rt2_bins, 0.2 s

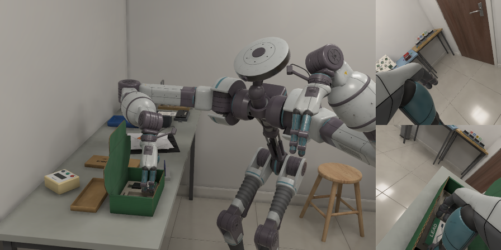R 638 -209 48, -12 -8 -99, 85 51 -14, 70, tips 21 13 153, 30 103 154, 6 103 154. L 648 381 379, 1 1 -100, -98 -18 -1, 119, tips 22 14 152, 30 -130 154, 6 -130 154. Base. Camera 1689 724 764, -77 -56 -32, -59 80 3

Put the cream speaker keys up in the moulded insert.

0 129 129 137 128 128 128 105 128 128 128 128 128 128 128 128 128 128 128 128 128 128 128 0 128 128 128 128 128 128 128 128 128 128 128 128
